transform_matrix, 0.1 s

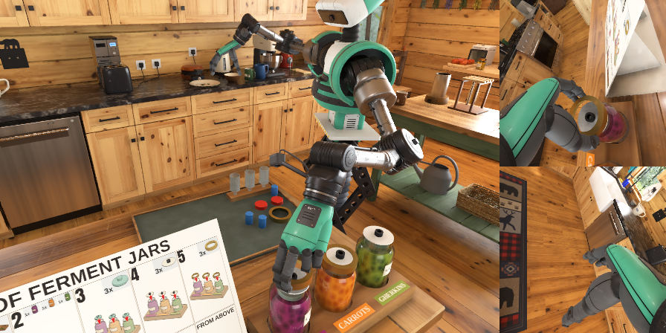R 433 -215 1273, 0 0 -100, 100 -7 0, 96, tips 15 -12 123, 21 106 124, 4 106 125, -13 107 122, -28 104 102. L 274 769 1105, 0 0 -100, -53 -85 0, 66, tips 15 -6 124, 24 -87 125, 6 -87 125, -10 -42 56, -22 -41 51. Base. Camera 371 1212 1547, -3 -89 -46, -100 3 1
right matrix: 0.073 0.997 -0.005 0.433 0.997 -0.073 -0.004 -0.215 -0.004 -0.005 -1.000 1.273; gripper: 0.096; thumb: 0.015 -0.012 0.123; index: 0.021 0.106 0.124; middle: 0.004 0.106 0.125; ring: -0.013 0.107 0.122; little: -0.028 0.104 0.102
left matrix: 0.847 -0.532 0.001 0.274 -0.532 -0.847 -0.004 0.769 0.003 0.003 -1.000 1.105; gripper: 0.066; thumb: 0.015 -0.006 0.124; index: 0.024 -0.087 0.125; middle: 0.006 -0.087 0.125; ring: -0.010 -0.042 0.056; little: -0.022 -0.041 0.051
base: 0.000 0.000 0.000

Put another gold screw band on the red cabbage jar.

left matrix: 0.847 -0.532 0.001 0.273 -0.532 -0.846 -0.003 0.771 0.003 0.002 -1.000 1.092; gripper: 0.052; thumb: 0.016 -0.023 0.123; index: 0.023 -0.077 0.125; middle: 0.006 -0.079 0.124; little: -0.021 -0.040 0.052
